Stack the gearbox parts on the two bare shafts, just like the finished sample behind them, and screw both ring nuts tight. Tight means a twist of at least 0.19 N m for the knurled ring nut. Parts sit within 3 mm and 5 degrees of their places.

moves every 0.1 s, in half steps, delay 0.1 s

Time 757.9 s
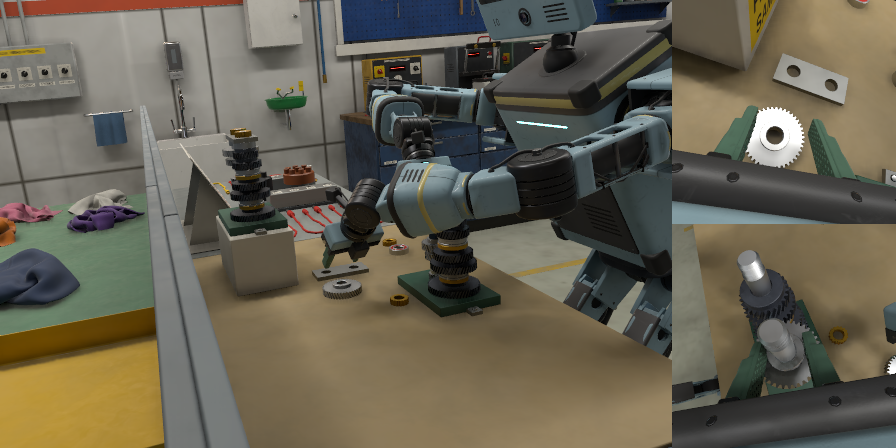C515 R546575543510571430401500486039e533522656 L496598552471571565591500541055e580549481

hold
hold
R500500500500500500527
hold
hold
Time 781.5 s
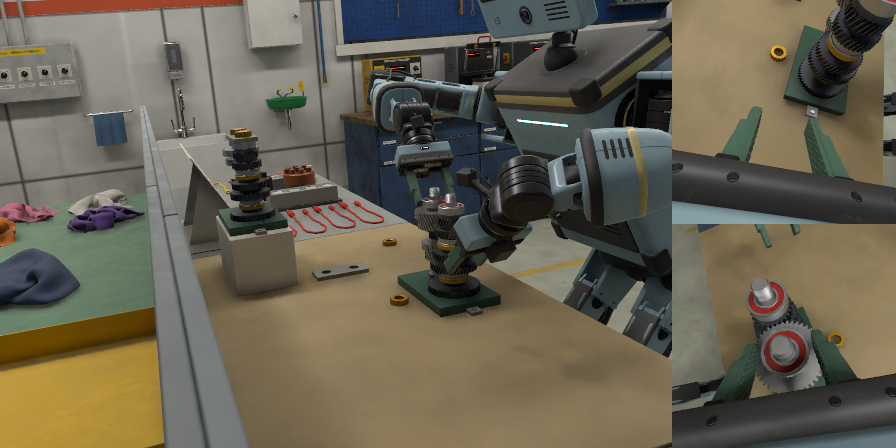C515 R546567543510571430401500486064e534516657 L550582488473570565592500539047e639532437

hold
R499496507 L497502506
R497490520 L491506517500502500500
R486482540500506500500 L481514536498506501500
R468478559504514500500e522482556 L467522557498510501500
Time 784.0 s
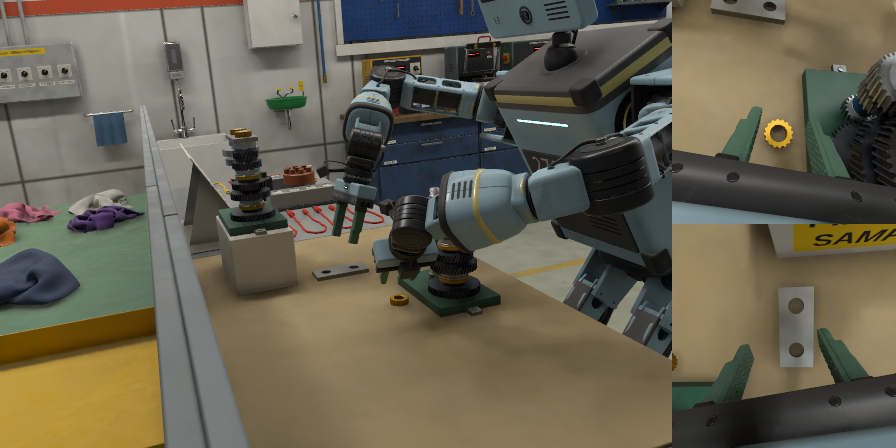C515 R498595578472595487457500590070e534515655 L525602531491571570599500513047e596543458

R480536509503522494500
R490530506503514496500
R497520504501508497500
hold
hold
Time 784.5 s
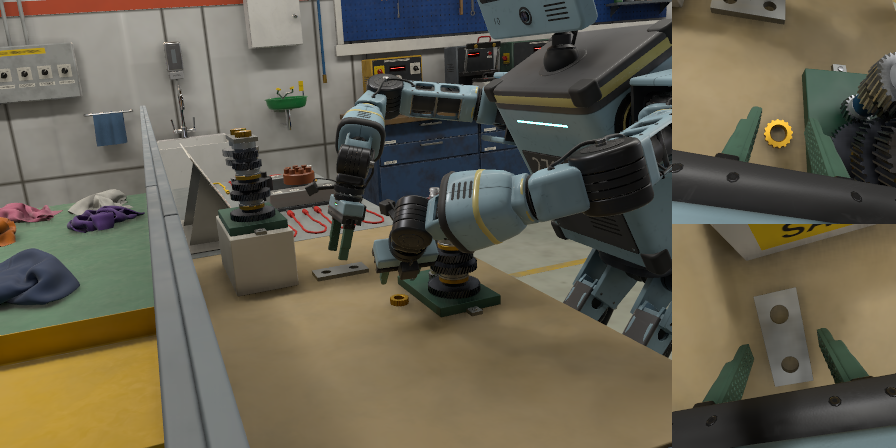C515 R494603580475597493472500596070e532520650 L525602530491571570599500513047e596543458

hold
R502508499
R501518497
R501528497
R501534497
R502534499
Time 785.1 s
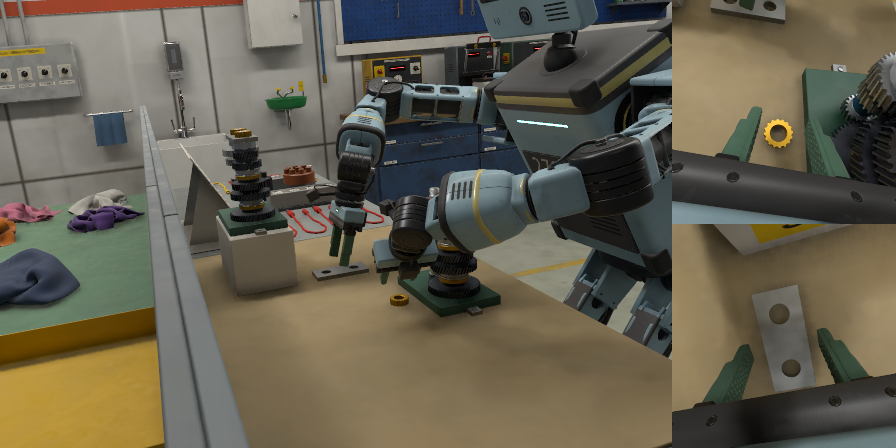C515 R494608580475597493472500596070e532522650 L525602530491571570599500513047e596543458

R500528500
R500518500
R500510500
R500506500500502500500
R500502500
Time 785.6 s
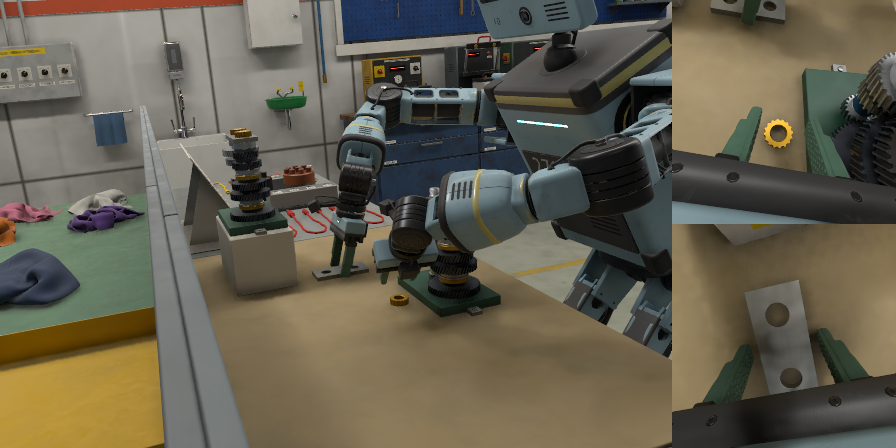C515 R494614580475597493472500596070e531526648 L525602531491571570599500513047e596543458

R500500500500500500500
hold
R500500500500500500471
hold
hold
hold
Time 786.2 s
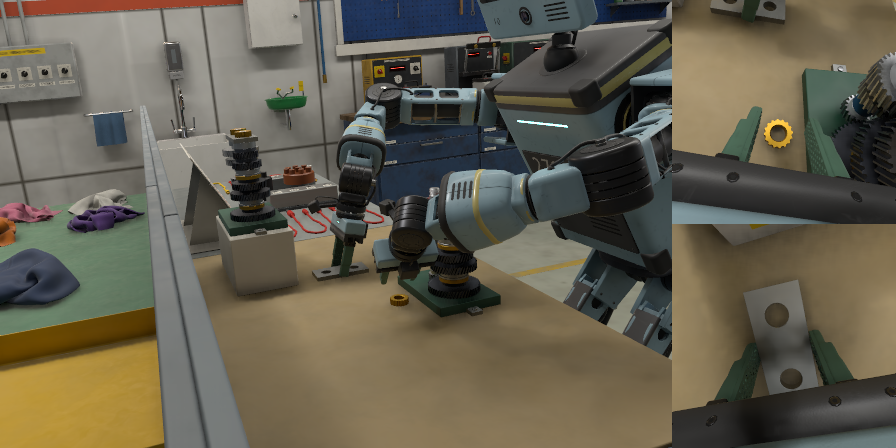C515 R494614580475597493472500596054e531526648 L525602531491571570599500513047e596543458

R502496499
R502484499500498500500
R501468497500494500500e504478507
R512448489500484500500e506464506
R523432480500472500500
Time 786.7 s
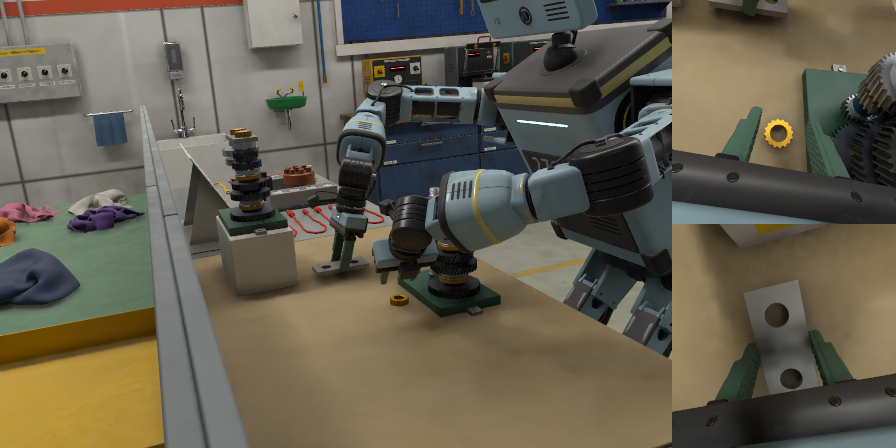C515 R495609579476597492469500595053e531524649 L525602530491571570599500513047e596543458

R532430475500468500500
R535432472500466500500
R535434472500466500500
R535436472500466500500
R535436469500466500500
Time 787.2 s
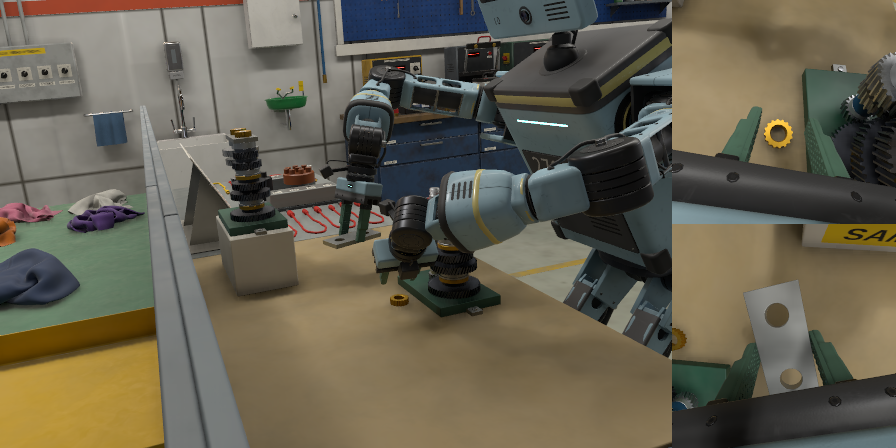C515 R504590572479597485441500581053e534514651 L525602531491571570599500513047e596543458

R535438469500466500500
R536438471500464500500e508472493
R536440471502464499500e508472489
R535440469500466500500e507476487
R536444471500466500500e506480490
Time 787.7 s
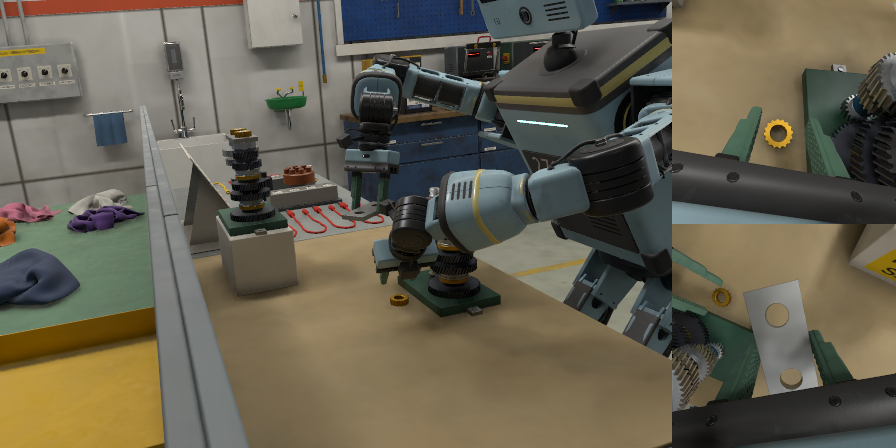C515 R514573564485597479417500556053e536507650 L525602531491571570599500513047e596543458

R538444470500466500500e505482484
R539446467500466500500e504482479
R539450467499466498500
R541452466499466498500
R542458465500466500500
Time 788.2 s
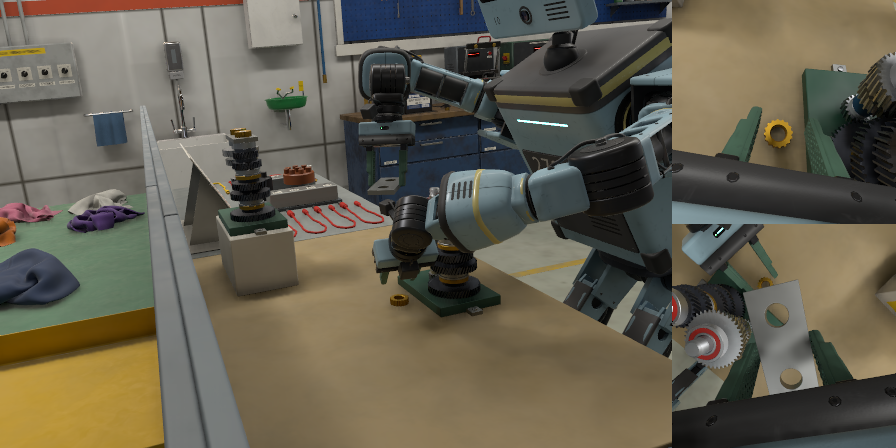C515 R524559555493597475404500527053e537502646 L525602530491571570599500513047e596543458

R546462463500466500500
R549474461500466500500
R552482458500466500500
R555492456500466500500
R557500455500466500500
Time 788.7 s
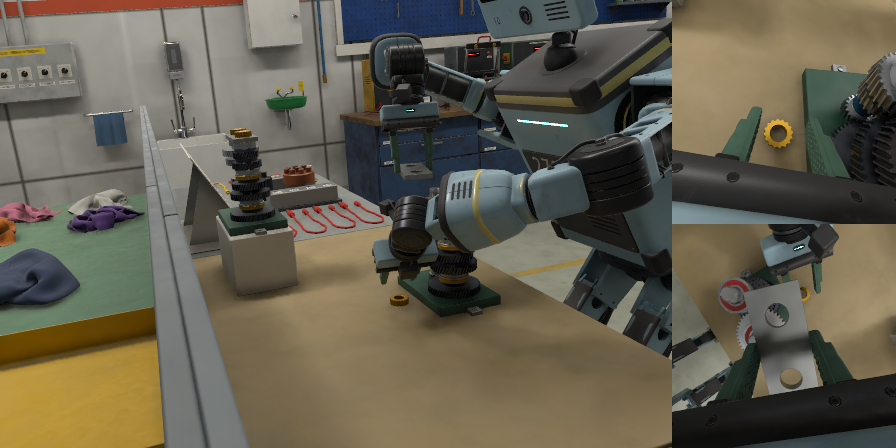C515 R538551544501597474400500494053e538500636 L525602531491571570599500513047e596543458

R550510458500468500500e504502457
R539518467500474500500
R523520480500482500500
R510520492500490500500
R502512499
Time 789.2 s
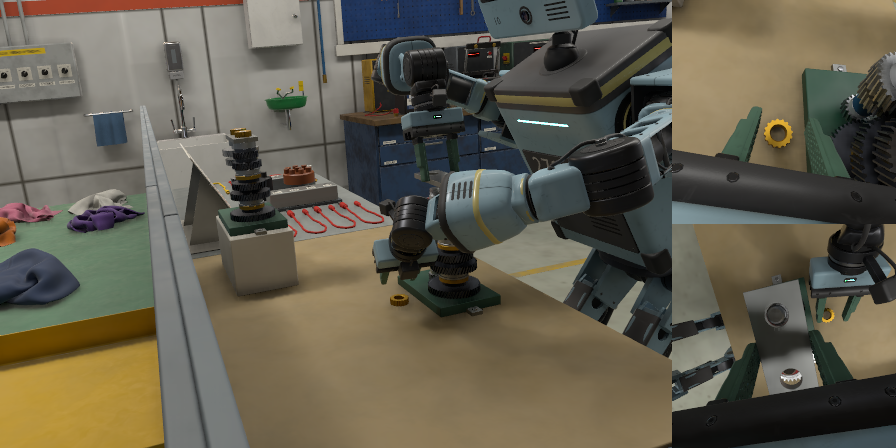C515 R548555535507597476405500470053e538502626 L525602530491571570599500513047e596543458

hold
hold
R504508503
R506516506
R503516505 L500508500
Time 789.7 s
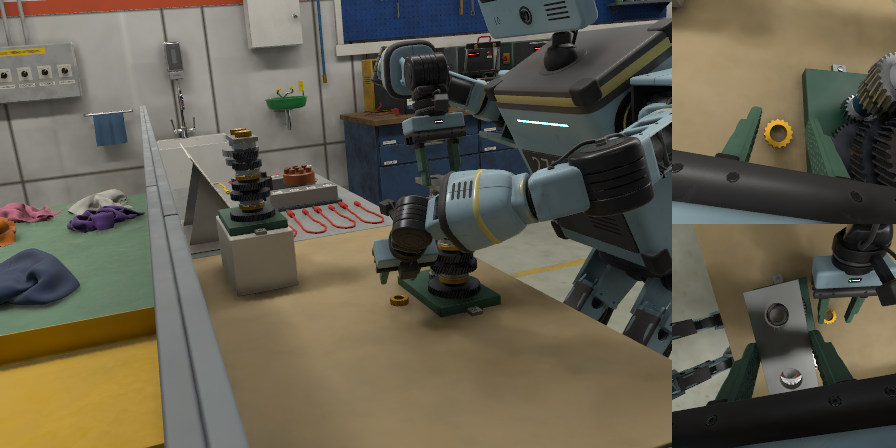C515 R549557536508597476405500470053e538503626 L525602530491571570599500513047e596543458

R501514502 L501516502
R500516500 L501528502
R500518500 L501536502
R500518500 L500532500
R500518500 L500526500
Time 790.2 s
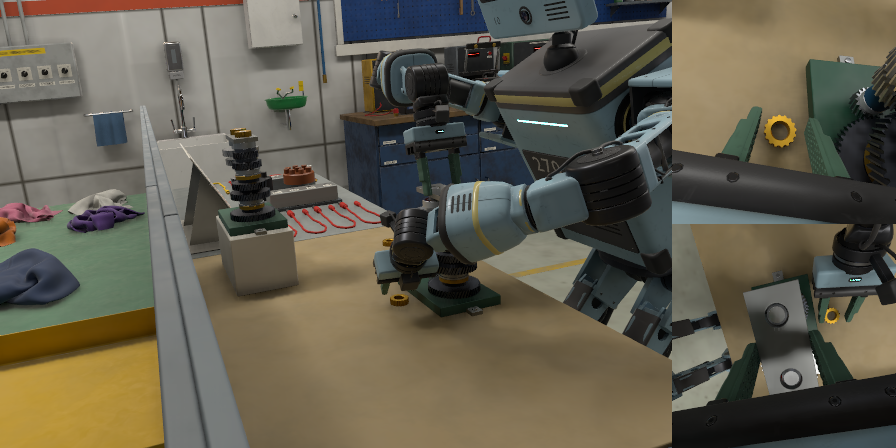C515 R549562536507597476405500470053e537505626 L525608531491571570599500513047e596546459

R500516500 L500518500
R500510500 L500512500
R500504500 L500504500
hold
hold
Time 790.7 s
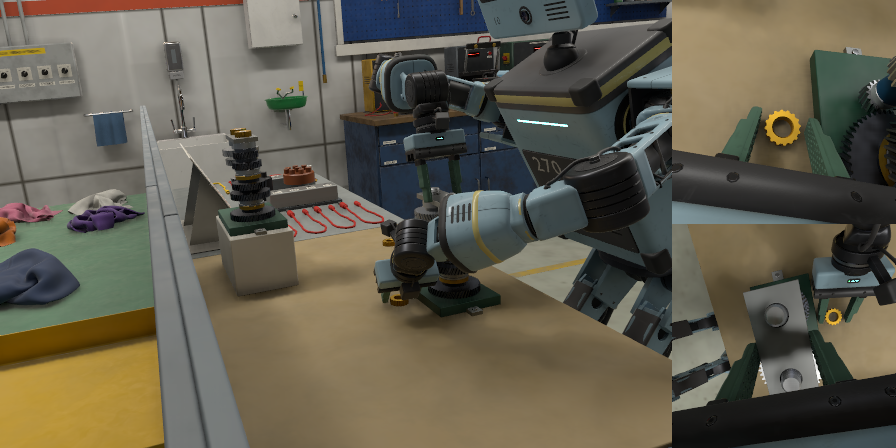C515 R549565536508597475405500470053e536507626 L525612531491571570599500513047e596549460

hold
R500502500500500500515 L500500500500500500477
hold
hold
hold
R500492500500498500500 L500492500
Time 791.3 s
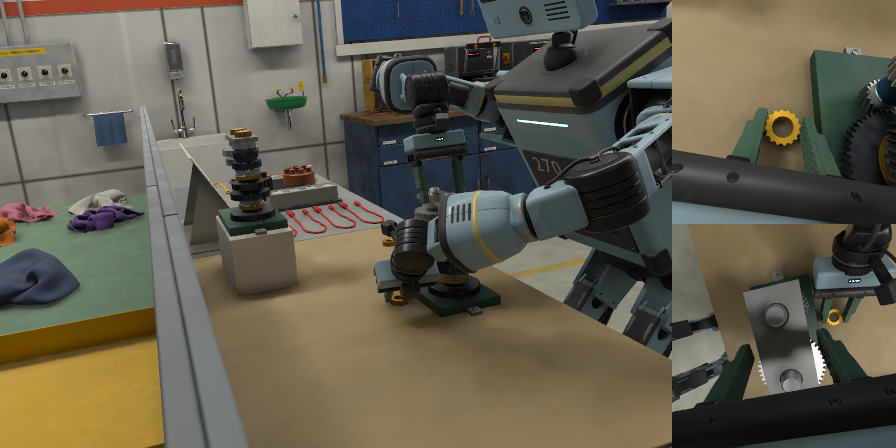C515 R549565536508596475405500470068e536507626 L525612531491571570599500513036e596549460

R499478503 L500478500500498500500
R495470523503492501500 L500450500500496500500
R487476562506482503500 L500422500500494500500e507450484
R481488593508478502500 L497402499500492500500e511436483
R478502604508476502500 L498394501500490500500
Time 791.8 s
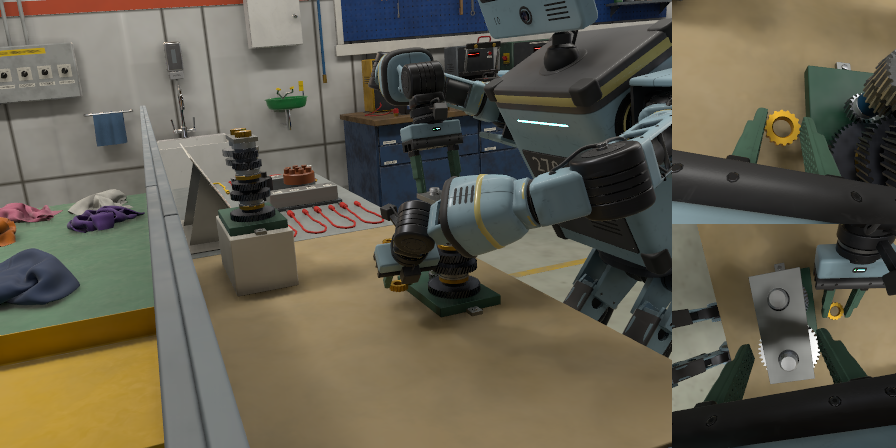C515 R548560542509597478407500463068e536505631 L525601530488571570599500516036e597542458

R477512607506474503500e499512590 L500392500500488500500
R477518607506474503500e504516589 L500390500500488500500
R477526607508474502500e507522587 L504392500500488500500
R476534605509474504500e511526585 L509392500500488500500
R477540602507474505500e516528583 L521396497502486499500
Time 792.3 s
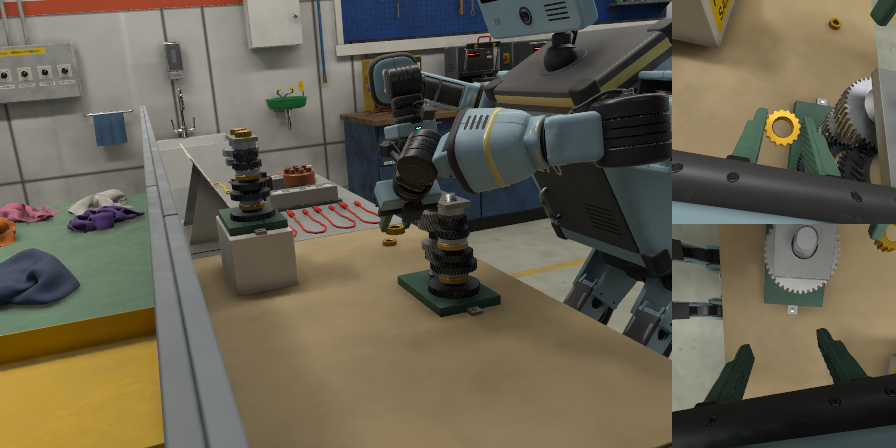C515 R541564571510598486419500442068e536509656 L525572531481571568596500527036e601525454

R478546597507474505500e520528581 L541404496502484499500
R479552594507474505500 L566426495500484500500
R480556591506474506500 L587460493500486500500
R480562589506476506500 L592490493500488500500
R481564586506476506500 L583506493500490500500
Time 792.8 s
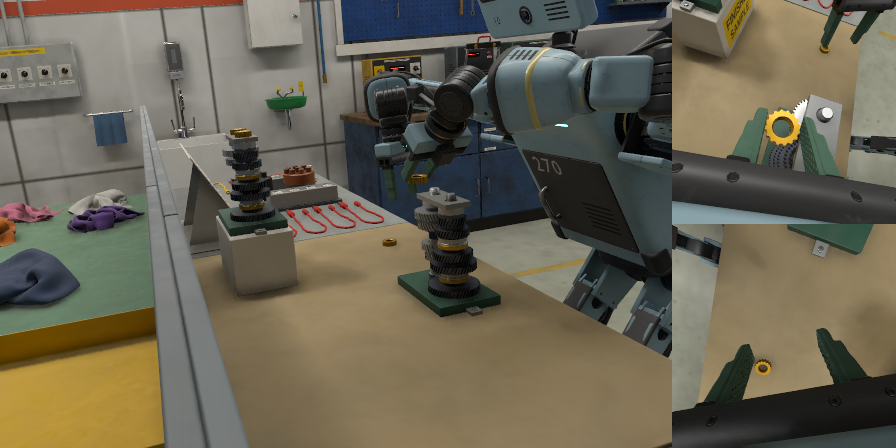C515 R535577598507600494436500424068e541519678 L539551530471571564591500541036e616512447

R480564584506476506500e536530560 L557518496500492500500
R480568584504476507500e539528558 L527526499e521502493
R481566577503476505500 L504522500
R482560567503478505500
R488548548503484505500
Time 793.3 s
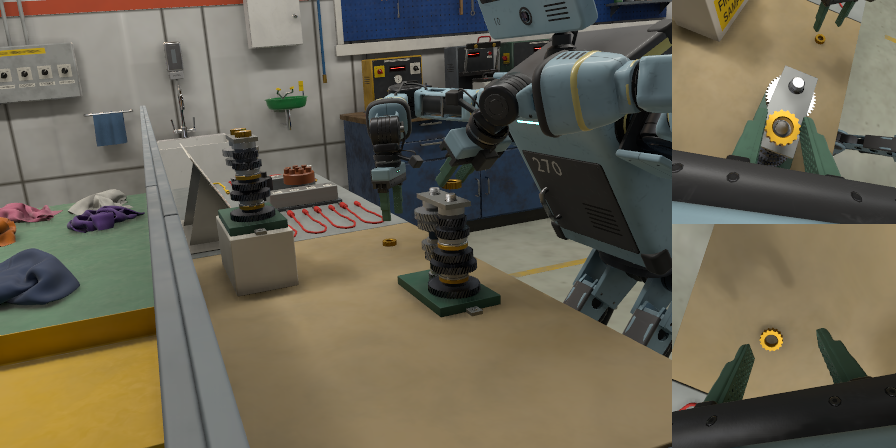C515 R530595621503600498455500411068e551528694 L552555529467571563589501547036e627512443

R494536526502492503500
R499522510501496502500
L500500500
hold
hold
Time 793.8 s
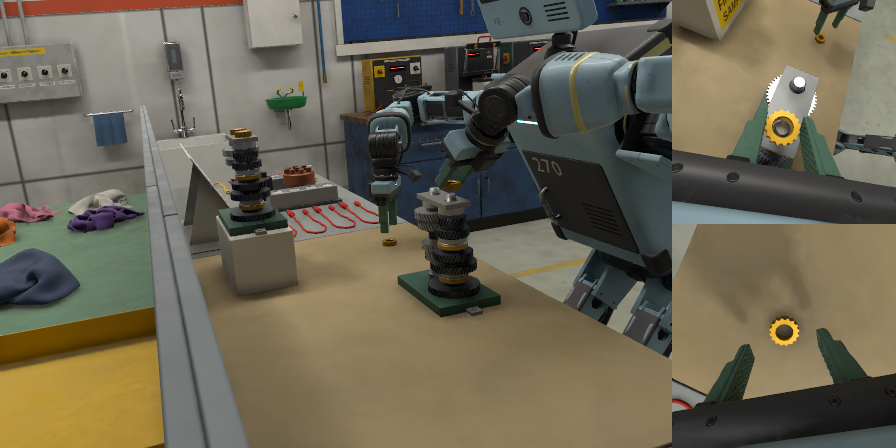C515 R528604628500600500463500407068e555532698 L552555529467571562589500546036e627512443

L500502504
L500504509
L499510507
L501512502
L502514499
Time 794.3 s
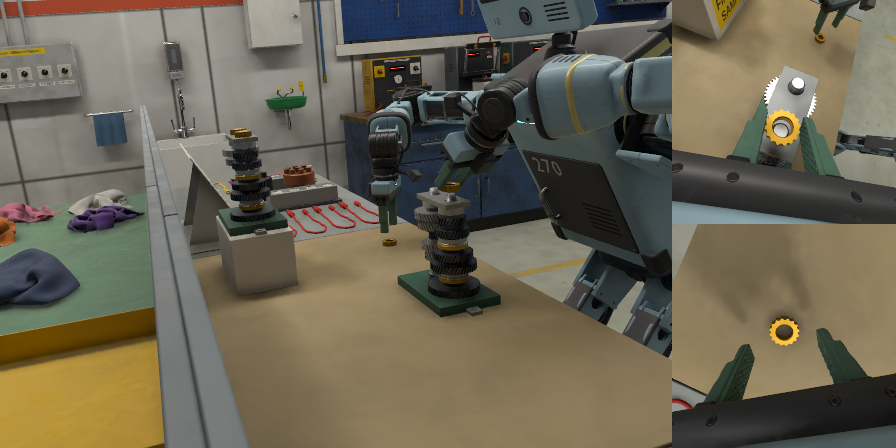C515 R528604628500600500463500407068e555532698 L552557530467571562589501546036e626512443

L500514500
L500512500
L500510500
hold
hold
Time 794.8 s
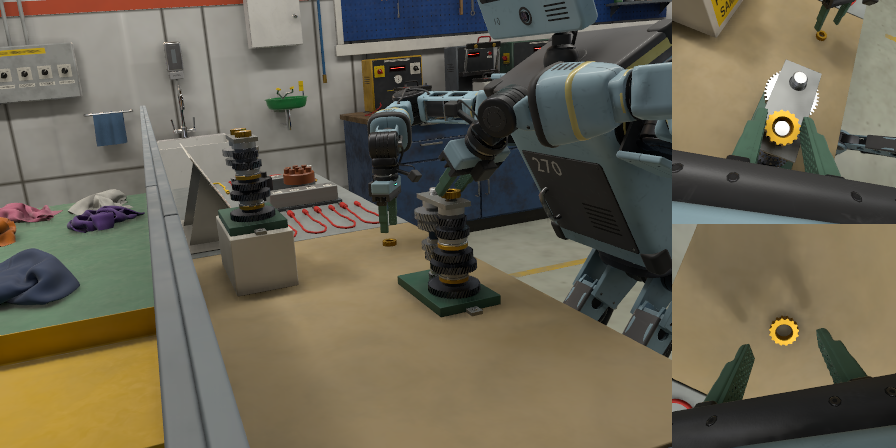C515 R528604628500600500463500407068e555532698 L552559530467571563589500546036e626514443

L500504500500500500510
hold
hold
hold
L500500500496498497500
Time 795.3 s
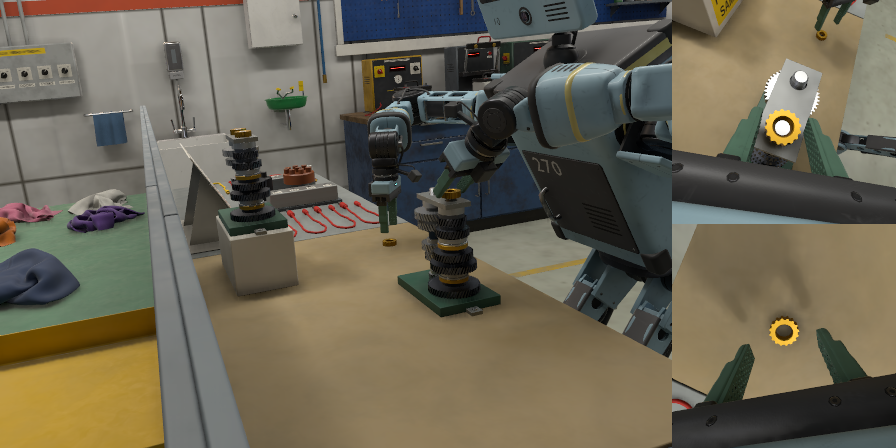C515 R528604628500600500463500407068e555532698 L552560530467571563589500546046e626514443

L500500500493496495500
L500500500487492493500
L500502500481488490500
L500502500476484486500
L499502498475482484500
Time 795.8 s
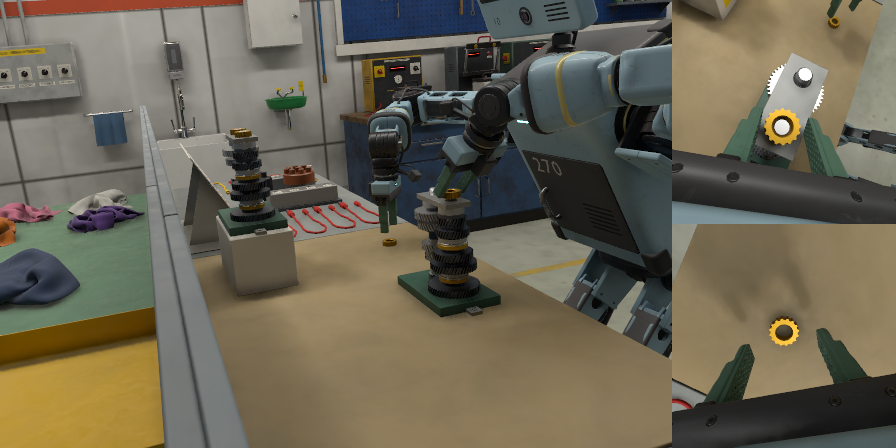C515 R528604628500600500463500407068e555532698 L552560530468580551585500553046e623508446

L501500497477484483500e469464531
L501502497477484483500
L501502497477484483500e464474534
L502502499478484480500e461484533
L502504499479484479500
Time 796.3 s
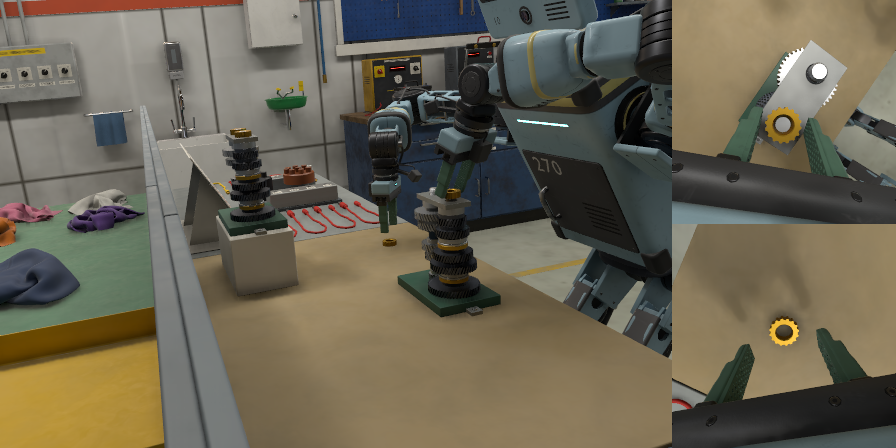C515 R528604628500600500463500407068e555531698 L552561529476593528575500566046e615498454

L502502499479484479500
L502500499479484479500
L502504499479484479500
L502504499482486480500
L502502499486488483500
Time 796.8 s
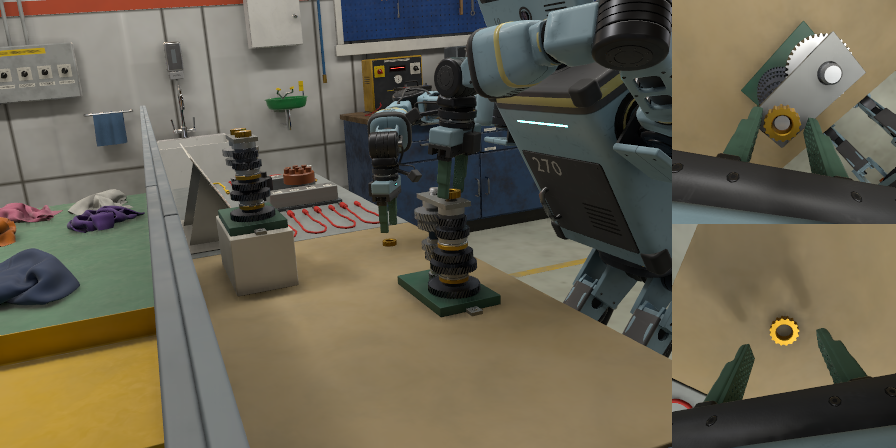C515 R528604628500600500463500407068e555532698 L553561529493600506564500577046e605492465

L502500499490480487500e478504519
L500500500494464494500e484514504
L500502500499444498500
L499500498500422500500e501496502
L500500500500406500500e501498502
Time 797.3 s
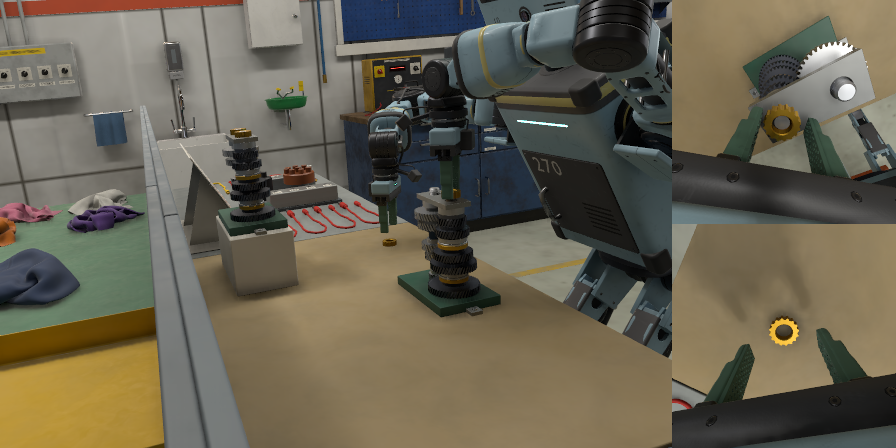C515 R528604628500600500463500407068e555532698 L553562528500600500533500594046e600493470

L500500500500400500500
L500500500500400500500e500500500
L500500500500402500500
L500502500500402500500e498506497
L500500500500402500500
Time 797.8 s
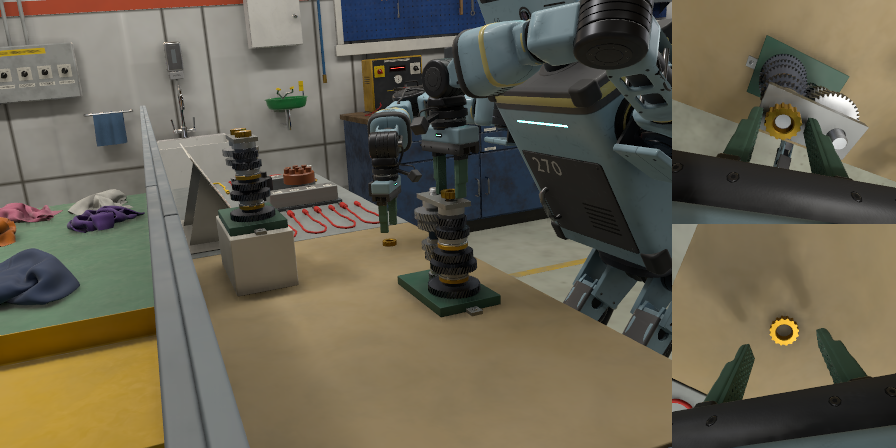C515 R528604628500600500463500407068e555532698 L553562528500600500443500582046e600492470

L500500500500402500500e501502497
L500498500500402500500
L500500500502402499500
L500500500500400500500
L500500500500424500500
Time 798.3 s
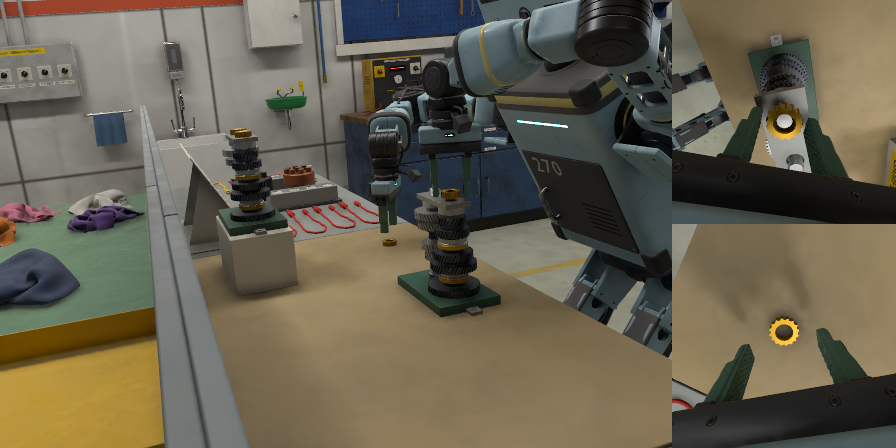C515 R528604628500600500463500407068e555532698 L553562528500600500400500504046e601490471

L500500500500464500500
hold
hold
L500500500500524500478
L500500500500550500500
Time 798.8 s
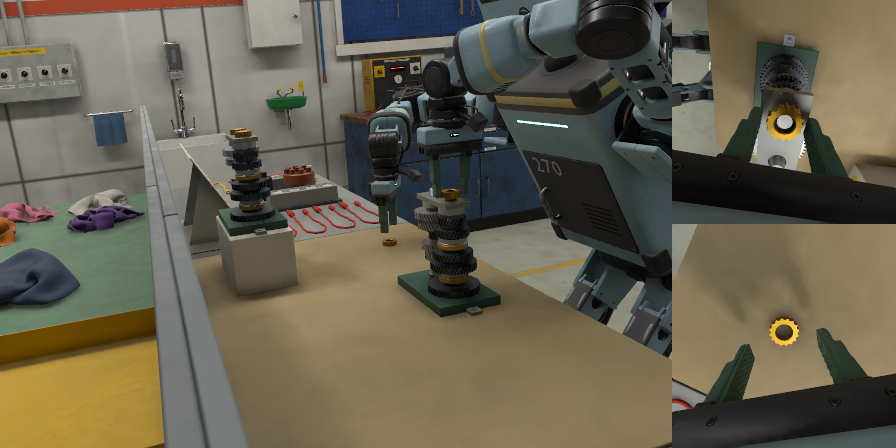C515 R528604628500600500463500407068e555532698 L553562528500600500402500480046e602488472

L500500500500578500500
L500500500500598500500
L500500500500606500500
L500500500500610500500
L498500501500610500500e492522490
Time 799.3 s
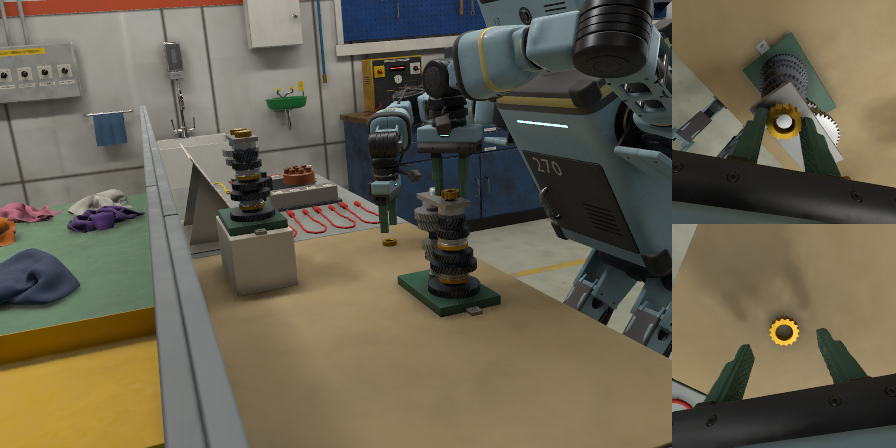C515 R528604628500600500463500407068e555532698 L553562528500600500420500560036e600495469

L498500501500608500500
L498500501500608500500
L498500501500610500500
L498500501500610500500e493520495
L497500502501610502500
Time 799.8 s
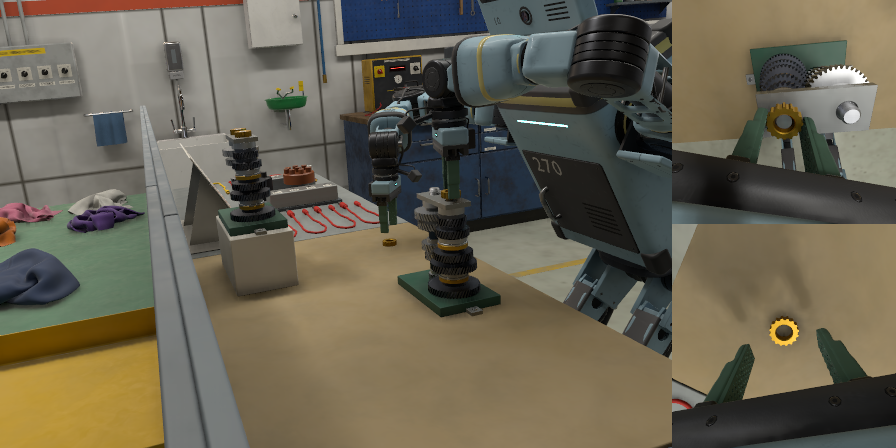C515 R528604628500600500463500407068e555532698 L553562528501600500511500599036e597502466

L497500504501610502500
L497500504501610502500
L497500504501610502500e495516498
L497500504501610502500
L498500505501610502500
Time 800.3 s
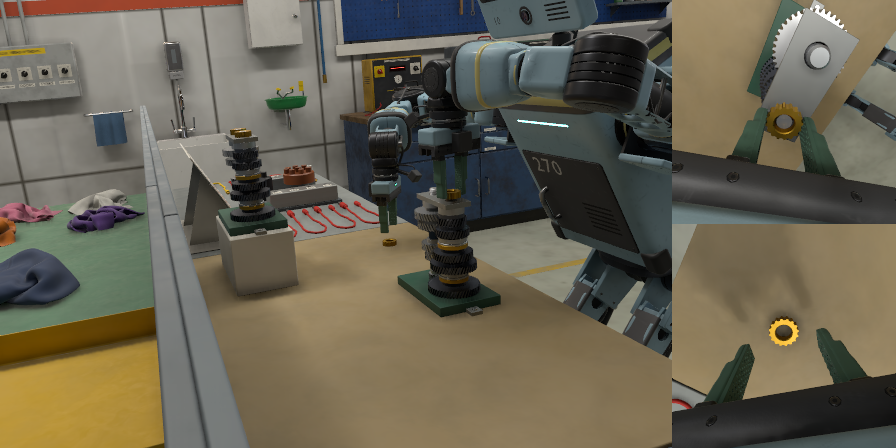C515 R528604628500600500463500407068e555532698 L553562528501600500591500541036e596508464

L500500504501610502500
L500500504501610502500e496516497
L500500504501610502500
L500500504501610502500
L500500504503610501500e496514500
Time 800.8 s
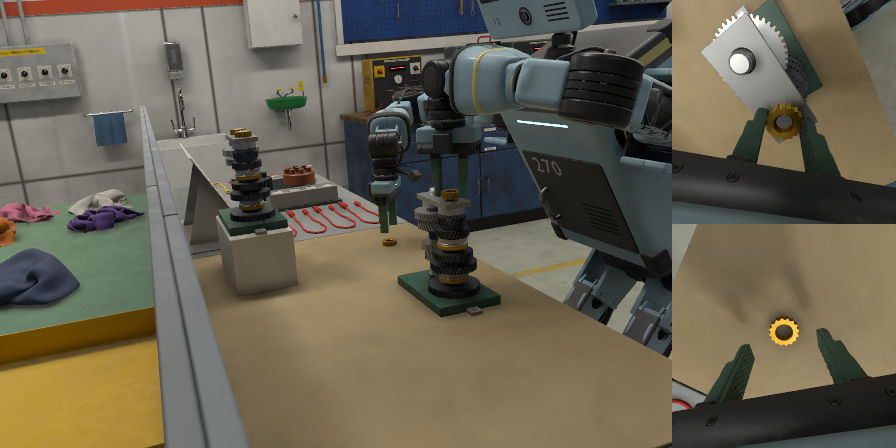C515 R528604628500600500463500407068e555532698 L553562528500600499581499442036e594513464

R500500500 L503500505503610501500
L502500503501612502500
L502500503502610499500
L504500503502610499500e497512499
L504500503502610499500
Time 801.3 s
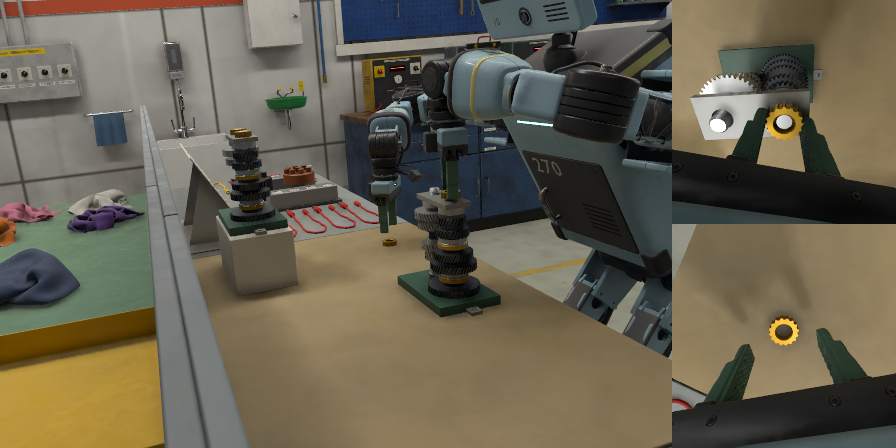C515 R528604628500600500463500407068e555532698 L552562528500600499492499400036e592518464

L504502503502604499500
L503500501502564499500
L503500501500522500500
hold
hold
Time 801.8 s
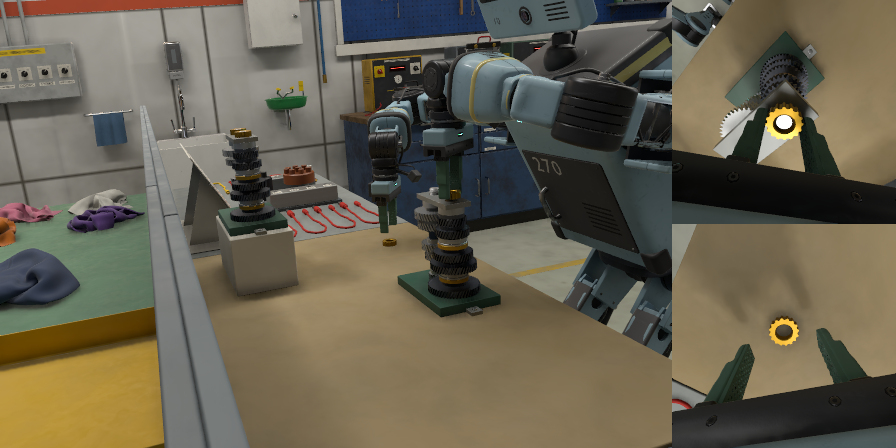C515 R528604628500600500463500407068e555532698 L553562528500600500437499423036e592521464

L503500501502478499510
L503500501502452499500
L503500501500422500500e503486498
L500500500500402500500
L500500500502394499500e505478502
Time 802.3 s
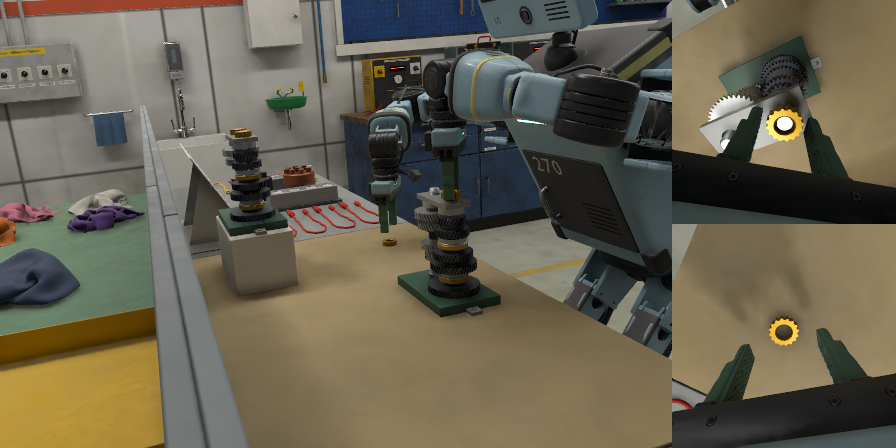C515 R528604628500600500463500407068e555531698 L553562528499600500476499403046e592519464

L500502500502392499500
L500500500500392500500
L500500500500390500500
L500500500500392500500e505480502
L500500500502392499500
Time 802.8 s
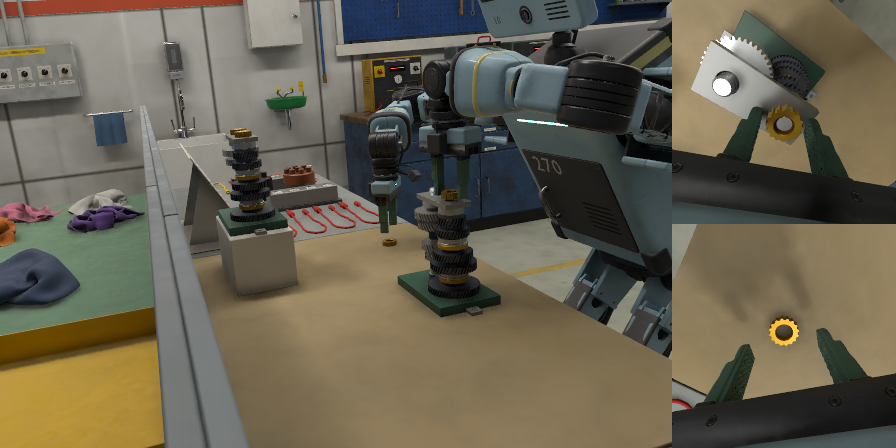C515 R528604628500600500463500407068e555531698 L553562528500600500570500429046e593515464

L500498500502392499500
L500500500500392500500e505482502
L500500500500392500500
L500500500500392500500e506478503
L500498500500392500500
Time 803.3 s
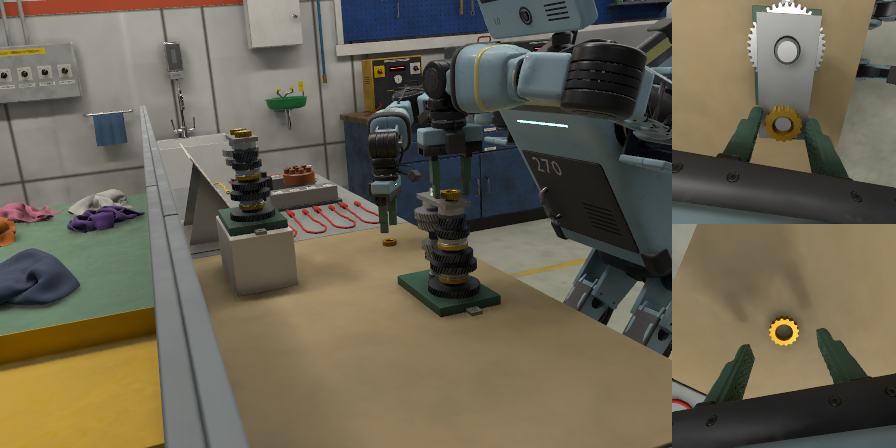C515 R528604628500600500463500407068e555532698 L553562528500600500597500523046e595510464

L500500500500394500500
L500500500500392500500e506480503
L500500500500392500500
L498498501500392500500e507476505
L500500500500392500500
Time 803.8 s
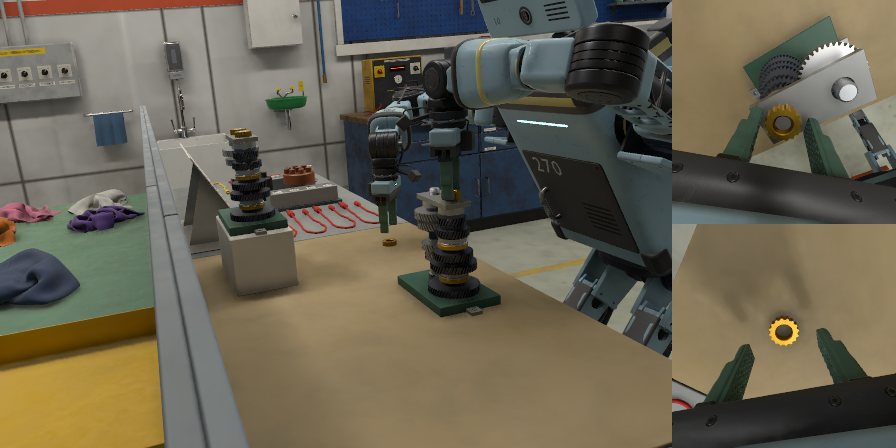C515 R528604628500600500463500407068e555532698 L553562528500600500531500595046e596505465

L500500500500390500500e508474507
L500500500502392499500
L500500500500392500500
L500500500500392500500e509472511
L500500500500392500500
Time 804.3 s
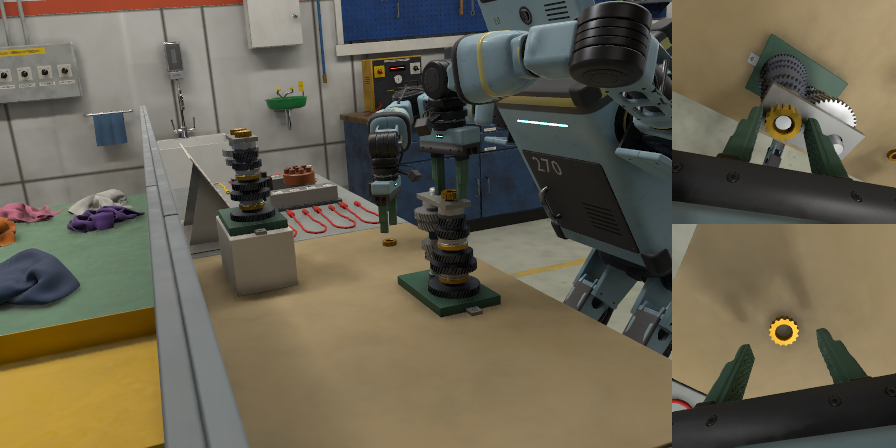C515 R528604628500600500463500407068e555532698 L553562528500600500435500576046e598498467

L500500500500392500500
L500500500500392500500
L500498500500400500500e510470515
L500500500500438500500
L500500500500478500500
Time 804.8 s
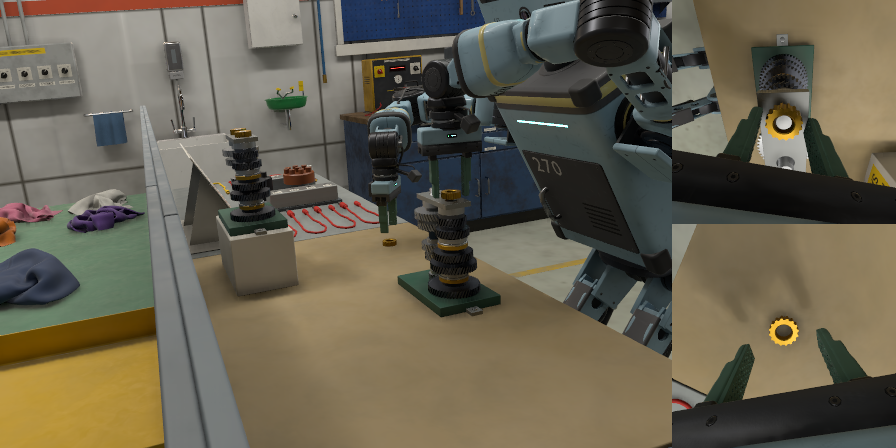C515 R528604628500600500463500407068e555532698 L553562528500600500401500490046e601491471

hold
hold
L500500500500524500478
L500500500500550500500
L500500500500578500500
